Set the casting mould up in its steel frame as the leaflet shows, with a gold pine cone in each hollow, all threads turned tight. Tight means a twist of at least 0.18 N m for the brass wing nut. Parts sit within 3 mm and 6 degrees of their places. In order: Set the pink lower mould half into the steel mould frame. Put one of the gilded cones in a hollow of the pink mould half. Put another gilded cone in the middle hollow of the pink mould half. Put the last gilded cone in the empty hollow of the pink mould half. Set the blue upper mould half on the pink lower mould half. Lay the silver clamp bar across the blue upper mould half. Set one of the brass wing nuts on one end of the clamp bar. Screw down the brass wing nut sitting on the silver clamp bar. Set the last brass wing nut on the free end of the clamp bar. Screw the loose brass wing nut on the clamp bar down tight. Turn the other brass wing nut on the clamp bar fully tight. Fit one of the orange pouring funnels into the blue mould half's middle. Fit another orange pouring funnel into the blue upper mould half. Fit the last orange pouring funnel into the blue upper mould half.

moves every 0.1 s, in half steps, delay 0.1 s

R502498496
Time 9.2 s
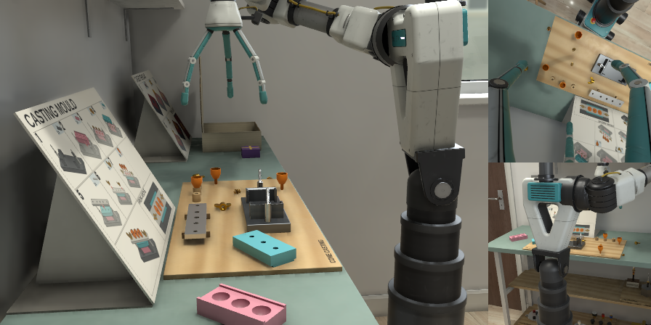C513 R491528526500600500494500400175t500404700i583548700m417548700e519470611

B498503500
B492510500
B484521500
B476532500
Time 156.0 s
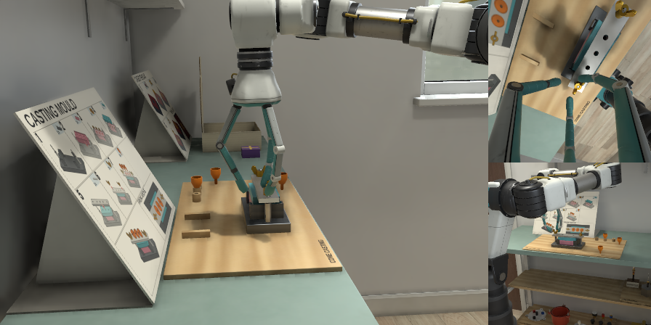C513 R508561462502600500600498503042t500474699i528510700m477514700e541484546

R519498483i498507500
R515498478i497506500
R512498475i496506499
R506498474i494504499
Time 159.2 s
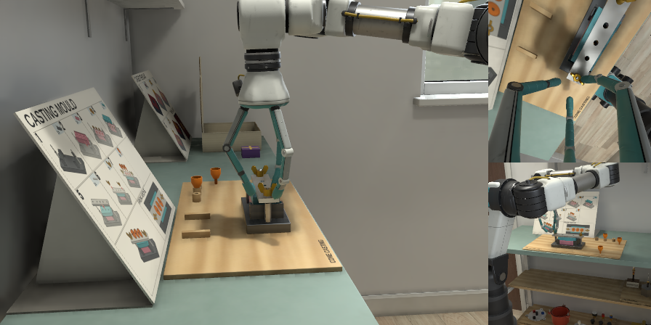C513 R510562457502600501600498503045t500474699i528518701m477514700e539483542

R485498475i491499498
R481498480i491497498
R478498485i491495498
R479498492i492493498
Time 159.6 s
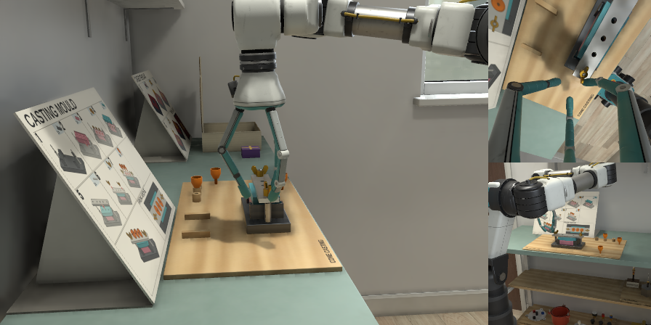C513 R508562454502600501600498503042t500474699i523520700m477514700e538484539

R480498500i494493498
R486498502i497493499
Ri499494500
Ri501494500
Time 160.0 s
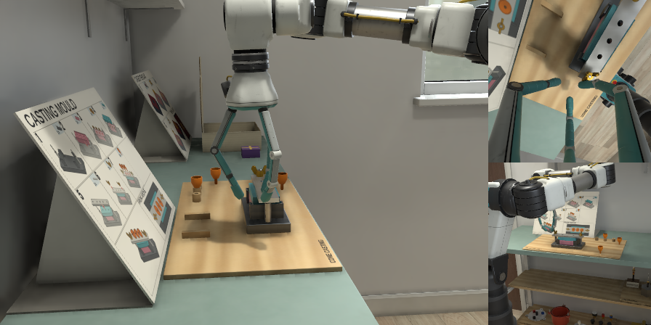C513 R505562454502600500600498503037t500474699i516515698m477514700e538484539

Ri504494501
Ri506495501
Ri507496501
Ri507497501
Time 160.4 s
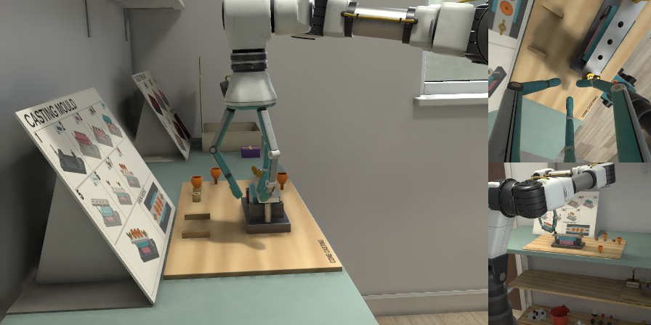C513 R505562454502600500600498503036t500474699i518511699m477514700e538484539

R499498502i507499501
R495498506i507500501
R492498512i507501501
R494500517
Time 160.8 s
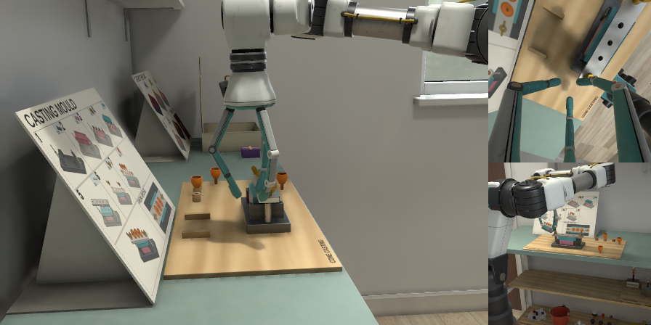C513 R504562455502600500600498503038t500474699i521511699m477514700e538484539

R497500521i506501501
R502500523
R507500523i506501502
R512500521i507502502
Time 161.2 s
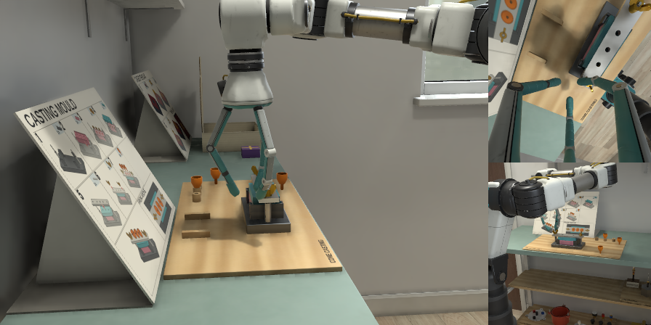C513 R504562458502600500600498502039t500474699i522511699m477514700e539484541

R517500519
R522498515i505504501
R524498509i503505501
R525498503i501506500
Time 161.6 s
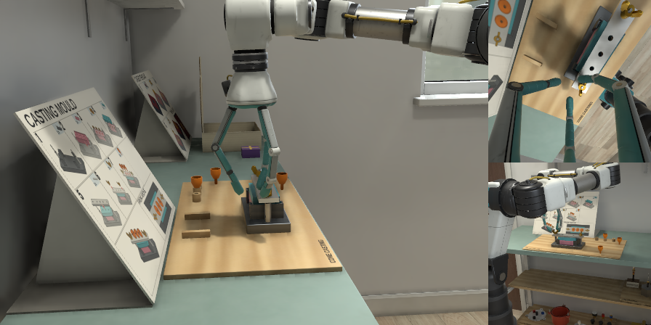C513 R506562461502600500600498503041t500474699i527510700m477514700e541484545

R524498496
R522498491i500506500
R520498485i499505500
R518498480i498505500e496492489
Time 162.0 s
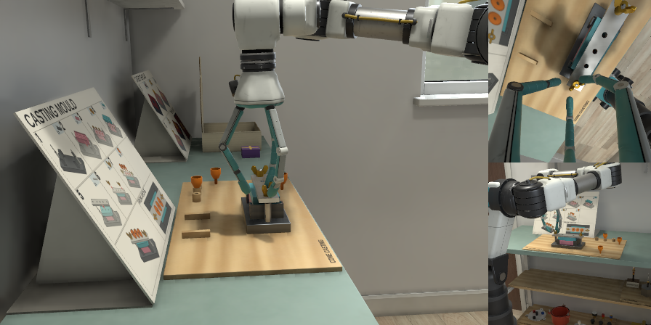C513 R509562461502600500600498503042t500474699i527513700m477514700e541484546

R514498476i497505500e493494486
R508498473i495505500
R502498472i494504500
R495498473i492503499
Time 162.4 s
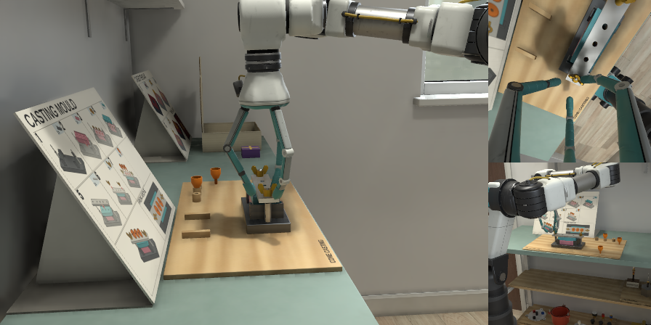C513 R511562458502600501600498503044t500474699i528515700m477514700e540483544

R490496473i492501499
R485498475i491499499
R481498480i491496498
R477498487i492494498
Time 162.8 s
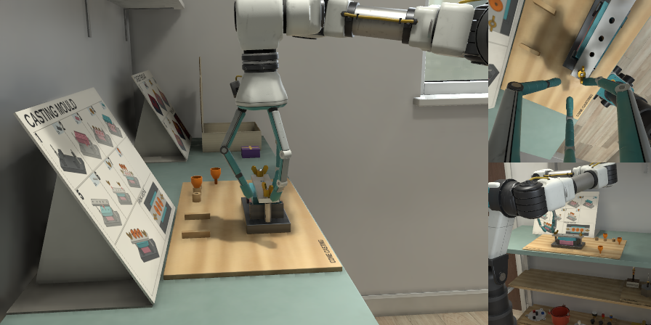C513 R509562454502600501600498503043t500474699i524520700m477514700e538484540

R478498494i493493498
R479498501i496493499
R481498507i499494499
R483498512i501494499
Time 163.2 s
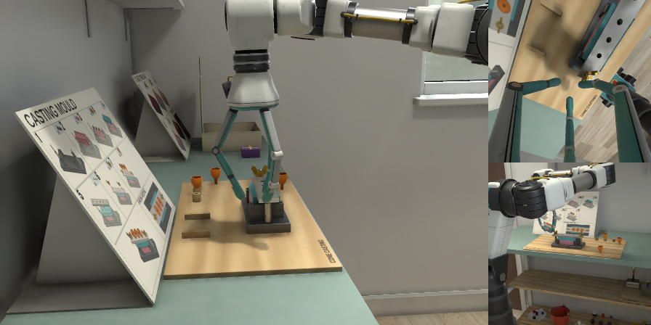C513 R506562454502600500600498503038t500474699i517516699m477514700e538484539

R488498516i503494500
R492498521i505495501
R498500523i506496501
R504500524i508498501
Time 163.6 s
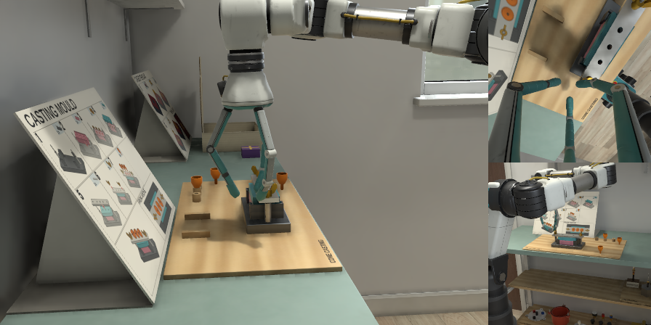C513 R504562456502600500600498502035t500474699i516511698m477514700e538484540

R511500523i508499502
R515500520i509501502
R519500516i509504502
R524500511i507506502
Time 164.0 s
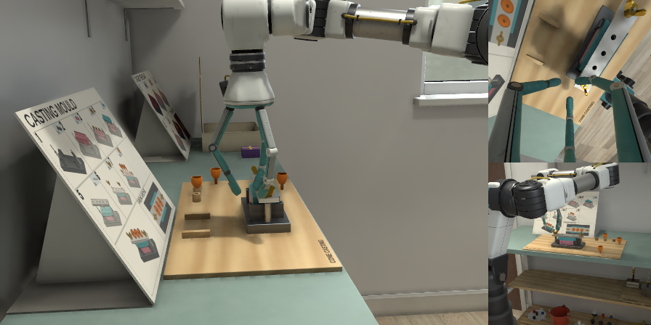C513 R505562460502600500600498503038t500474699i522507699m477514700e540485544

R524498505i506507502e508496515
R526498501i504507501e506494510
R525498494i502507501
R522498486i500507500
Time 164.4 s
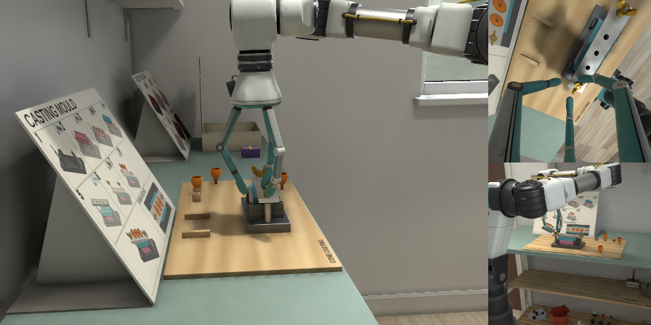C513 R508562461502600500600498503042t500474699i527511700m477514700e541484546

R517498482i499506500
R513498477i497506500
R511498481i496505500
R511498496i494504500
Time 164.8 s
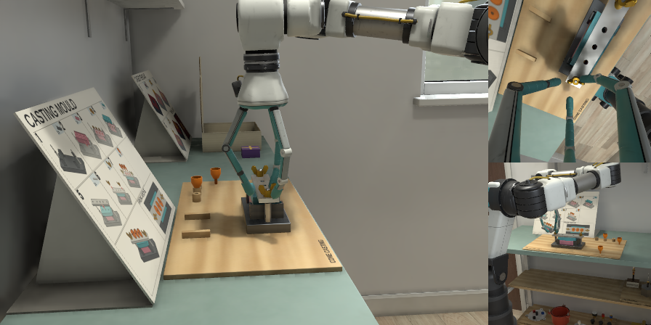C513 R510562459502600501600498503044t500474699i529514700m477514700e541484545

R511498510i493503499
R510498520i492502499
R508498521
Ri497499500
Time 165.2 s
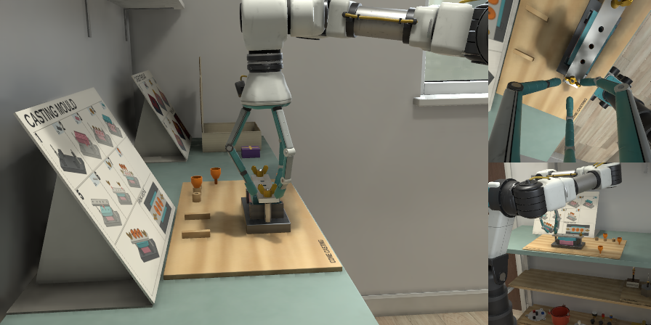C513 R512562461502600500600498503041t500474699i521517700m477514700e542484547

R503500508i501496500
Ri502496500
hold
hold
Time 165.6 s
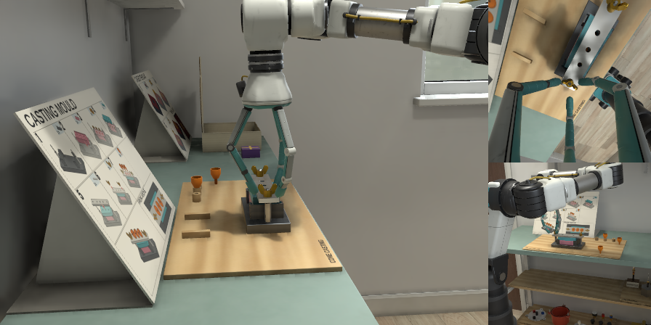C513 R512562462502600500600498503040t500474699i522513700m477514700e542484548

hold
R505496498499464502500t500505500i496497500m504497500
R507496499498434504500e505504509
R509496500498434504500t500505500i495497500m504497500
R507498499501460503500t500505500i495498500m504498500
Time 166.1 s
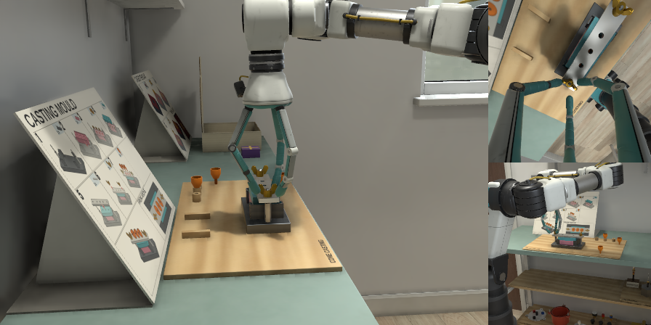C513 R512562463501600500598499522031t500478699i519511700m481511699e543485549

R504498497501502503500t500501500i499500500m501500500
R500498496500538500500t500508498i490494497m510494497
R498498495500560500500t500501500i499499500m502499500
R496498494500570500500t500506499i493496498m507496498
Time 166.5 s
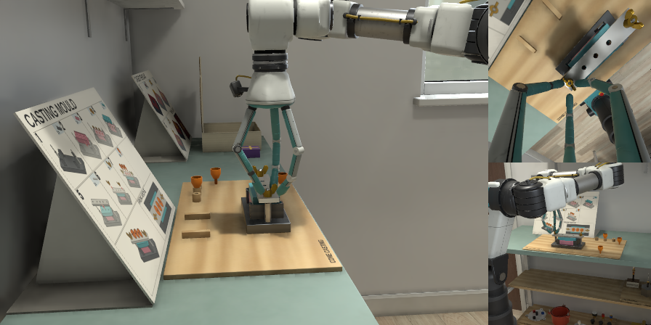C513 R513562463500600500597500526021t500483699i514508699m485509699e543484549

R496498494500572500500t500498501i502501501m497502502e499496497
R496498494500574500500t500498501
R496498494500574500500t500497501i501502500
R497498496500576500500t500497501e501492498
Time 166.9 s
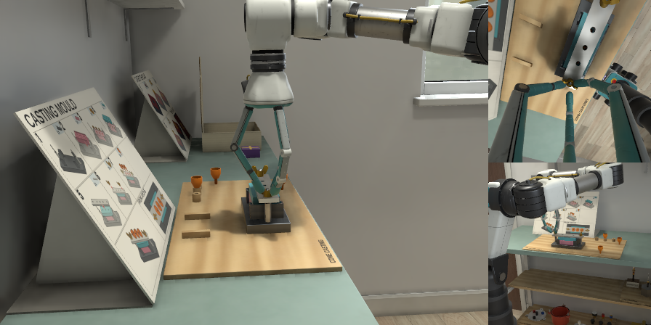C513 R512562462500600500599500483020t500485699i516508700m486508700e542484548

R495498497500586500500
R494498499502596501500i498501500
R494498499502606501500i497501500
R493498501500610500500e502492501
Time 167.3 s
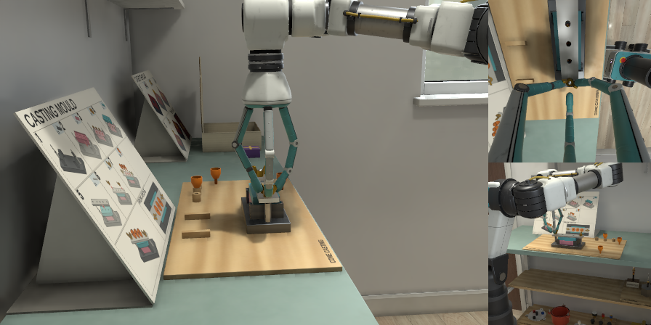C513 R511562462500600500581500441022t500483700i517508700m485509700e542482547

R495498502500612500500i497501500
R494498504500612500500i497501500
R496498505500612500500i497501500e505490504
R496498505500612500500i497501500
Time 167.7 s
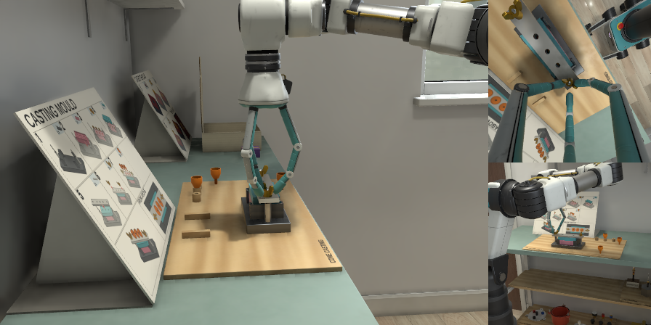C513 R510562462501600500534500406022t500483700i516509700m485509700e542481547

R497498505502612501500
R499498506502610501500i496501499e505490504
R500498504500600500500t500499500
R500498504499590502500
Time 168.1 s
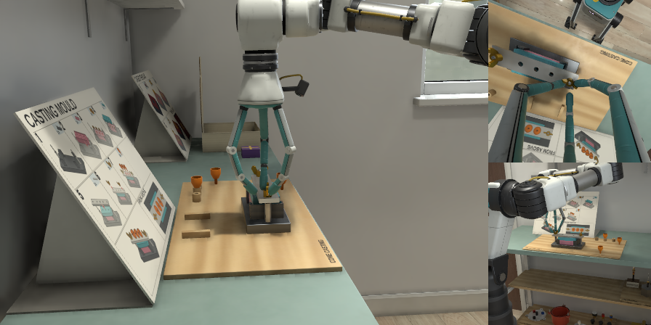C513 R509562464501600500475501403022t500483700i515509700m485509700e543479548

R501498503499580502500e507488508
R503498504500576500500
R503498504500574500500i495501499
R504498502500574500500t500499500
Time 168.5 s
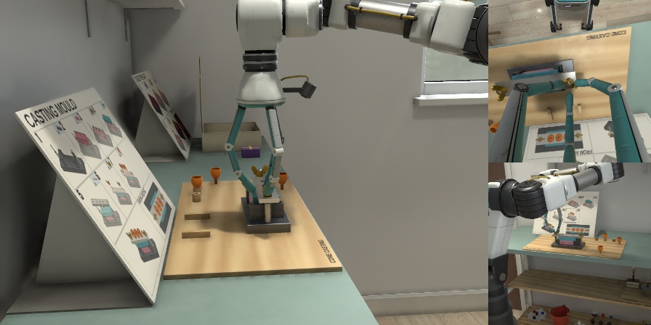C513 R509562464500600500436500423022t500483700i517508700m485509700e544477548

R505498503500576500500
R505498503500576500500i493501498
R505498503500576500500i492501498e505488503
R506498501500574500500i491501498
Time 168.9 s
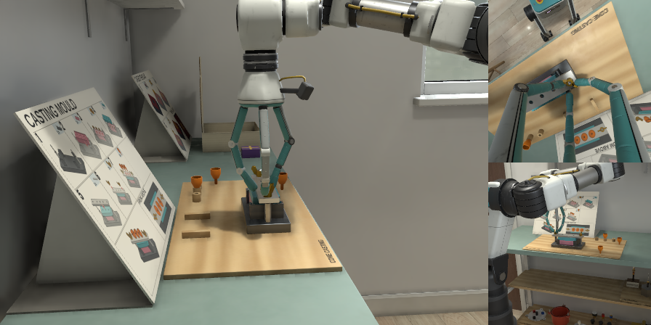C513 R509562465500600500413500450023t500483699i518508700m485509700e544477549

R507498499502574501500i490501498
R506498501502574501500
R506498501500576500500i490501498
R507498499500576500500i489501497
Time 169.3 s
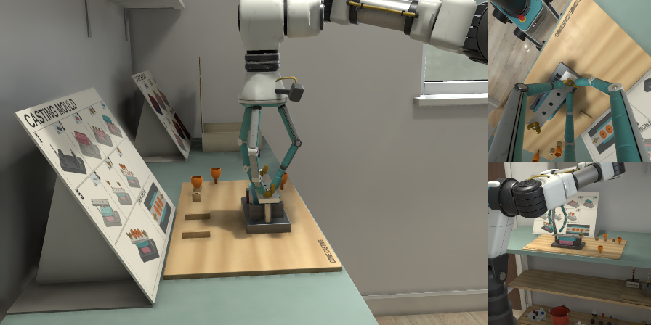C513 R510562466500600500400500492022t500483699i518508700m485509700e545474549

R507498499500576500500i488501497e503492504
R508498497500576500500
R508498497500576500500i487501497
R508498497502576501500t500498501i487501497
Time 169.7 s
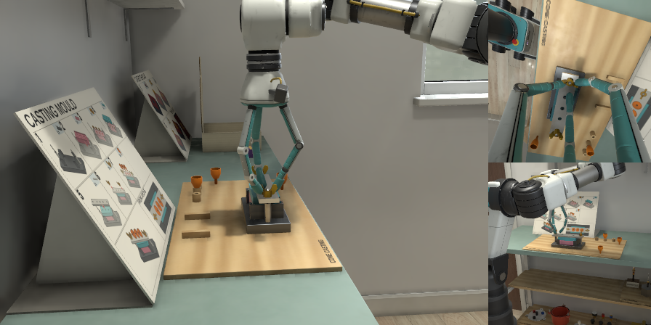C513 R511562466500600500405500532022t500484699i517509700m485509700e546473549

R508498497502576501500e504486500
R507498494502576501500t500497501i486501497
R507498494500576500500i485501497
R505498494500576500500i485501497
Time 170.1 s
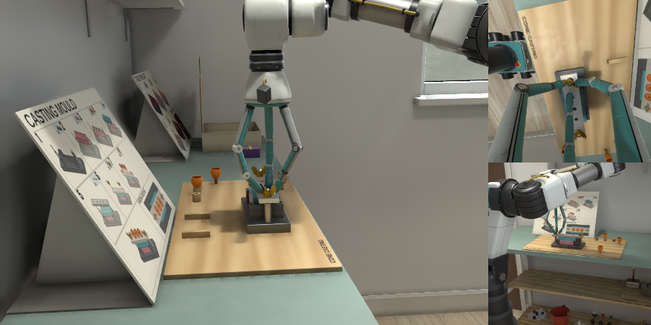C513 R512562466500600500425500566022t500484699i517509700m485509700e546471549

R505498494500576500500i485500497
R505498494500576500500t500496501i484500496
R505498494500576500500e504486497
R505498494500572500500i483500495
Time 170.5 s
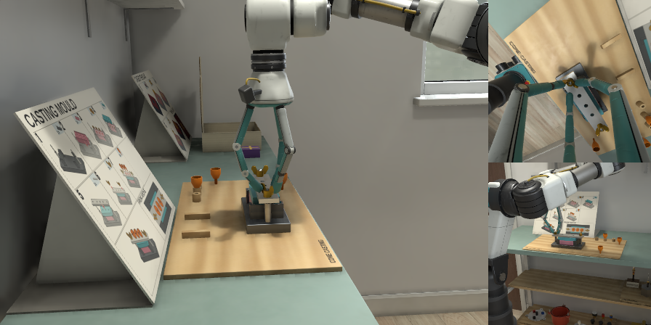C513 R513562466500600500452500588022t500484699i517509700m485509700e546470548

R503498495502556501500
R503498495502536501500t500496501i482500495
R500498496500520500500
R499498497500510500500t500495501i479500494
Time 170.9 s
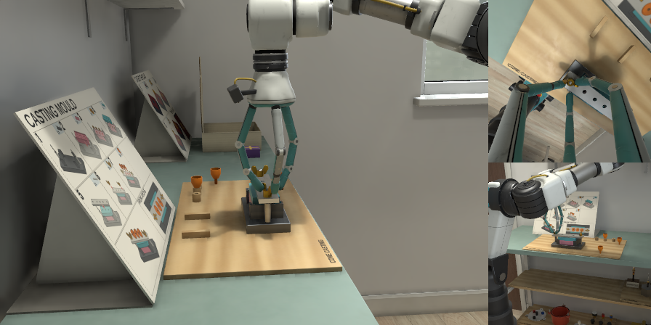C513 R513562465500600500483500599023t500484699i519508700m485509700e546467547

Ri478500494
Ri477500494
Ri476500493
Rt500494501i475500493
R499498497500500500500
R499498497500492500500i474500492
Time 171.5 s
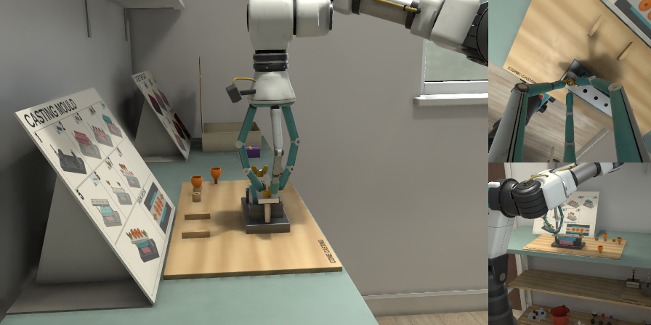C513 R513562465500600500485500599023t500484699i519508700m485509700e546467547

R498498499500478500500t500494501i473501492
R497498501500460500500i472500491
R497498501500446500500t500494501
R497496501500440500500i473500491
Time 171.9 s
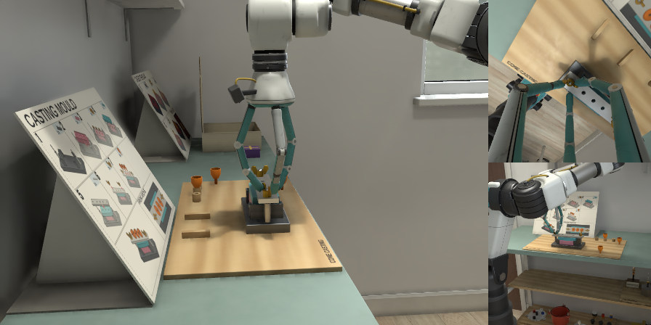C513 R512562466500600500468500595022t500483699i515509699m485509700e546469548

R500492500500440500500
R502486501502442501500
R502478501502448501500i480498493e505494504
R503468504502462501500t500499501i482497494
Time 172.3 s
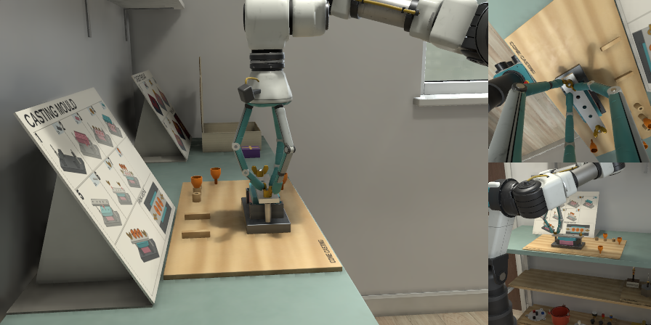C513 R512561465500600500440500580022t500478700i507512698m485509700e546470549

R504464502t500501500i491494497m502499499
R505472503501490498500t500507498i500491499m508496497
Rt500504499i517499505m500500499
R501492498m498501501
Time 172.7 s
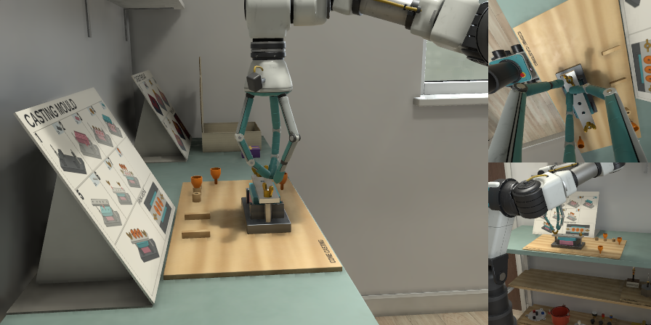C513 R512557466500600500433500574011t500483699i505505697m490506698e547468549

Ri510503503
Rm498501501
Rt500501500
R501496498
R501488498500498500500
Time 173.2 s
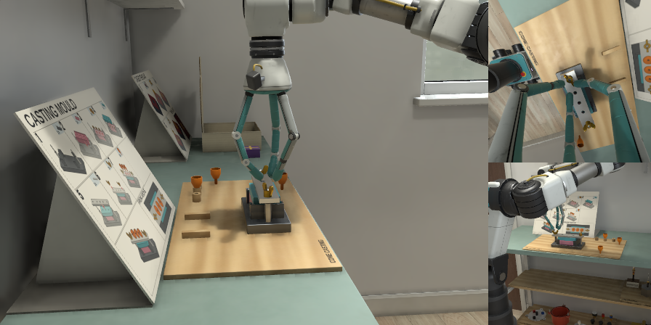C513 R512557466500600500432500574021t500483699i514508700m485508700e547468549

R501480498500494500500
R503478499500482500500
R504484497500470500500
R502490496500456500500
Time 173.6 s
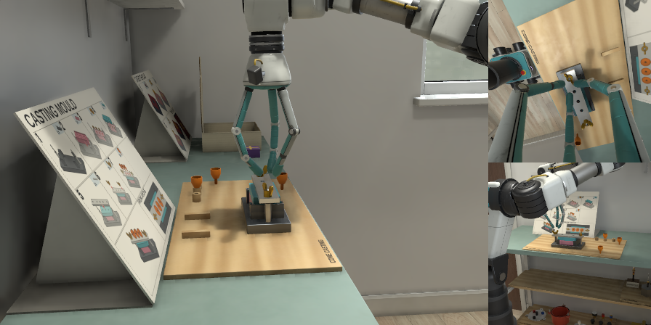C513 R512554466500600500427500569020t500483699i514508700m485509700e548467549

R502496496500444500500
R501498498500432500500
R503498499500420500500e500514509
R503498499500414500500
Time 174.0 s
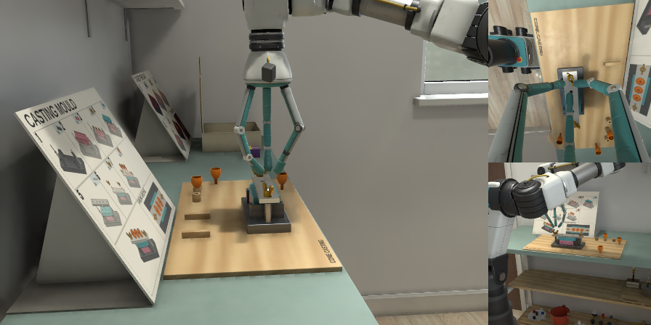C513 R512554466500600500409500541020t500483699i514508700m485509700e547469550

R503498499500410500500
R501498498500408500500
R501500498500408500500
R502500496502408501500e498514504
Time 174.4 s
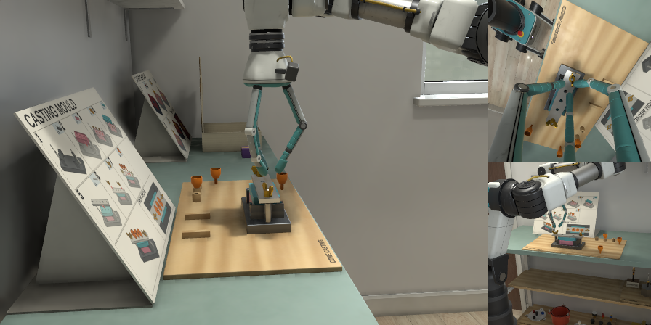C513 R512554466500600500400500493020t500483699i514508700m485509700e547472550

R502500496502408501500
R502498496500408500500
R501498498500408500500
R503498499500408500500
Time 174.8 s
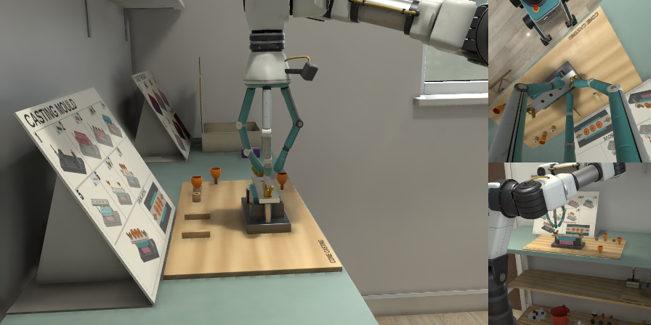C513 R512554466500600500415500447020t500483699i514508700m485509700e546474550

R503498499500408500500e499516506
R504498497500408500500
R504498497500408500500
R501500498500408500500e500510504
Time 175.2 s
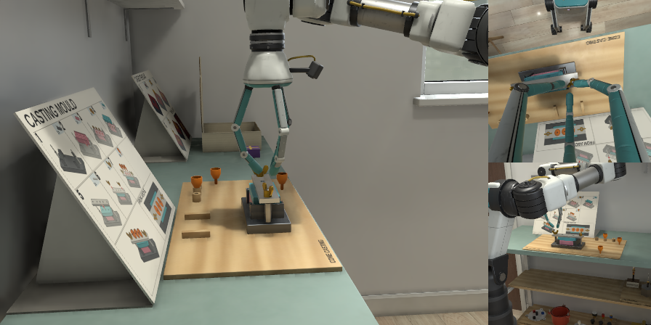C513 R512554466500600500451500413020t500483699i514508700m485509700e546476551

R501500498500408500500
R501498498502408501500
R504498497502408501500
R502498496500408500500
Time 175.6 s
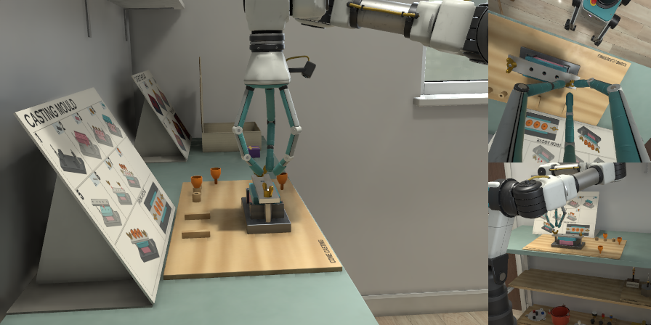C513 R512554466500600500492500400020t500483699i514508700m485509700e546477551

R502498496500408500500
R501500498500408500500e500512504
R503500499500408500500
R503498499500408500500
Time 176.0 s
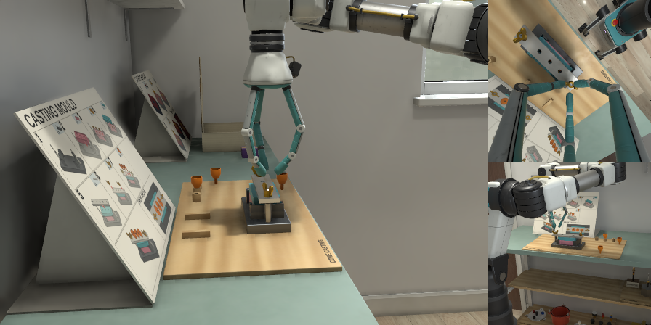C513 R512554466500600500546500411020t500483699i514508700m485509700e545480551

R504498497500408500500
R502498496502408501500
R502498496502408501500
R501498498502406501500e499508502
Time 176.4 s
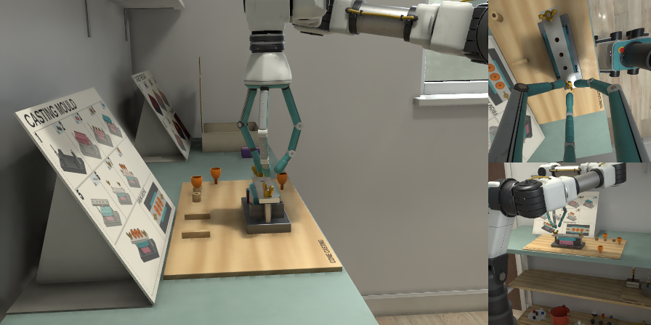C513 R512554466500600500579500439020t500483699i514508700m485509700e545481551

R501498498500408500500
R503498499500408500500
R503498499500412500500
R503498499500424500500
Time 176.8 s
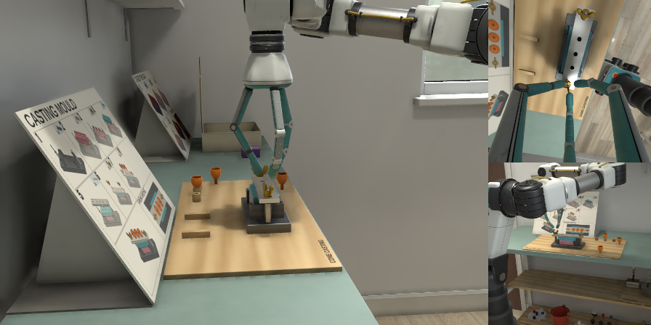C513 R512554466500600500599500484020t500483699i514508700m485509700e544483551

R502500496500440500500
R502500496500462500500
hold
hold
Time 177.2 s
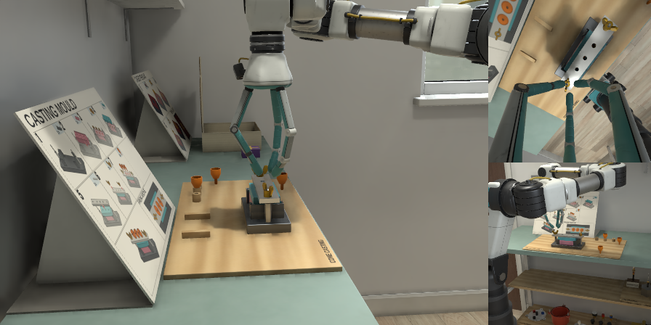C513 R512555466500600500599500515020t500483699i514508700m485509700e544485552

hold
hold
hold
R501504498500490500500
R501512498500480500500
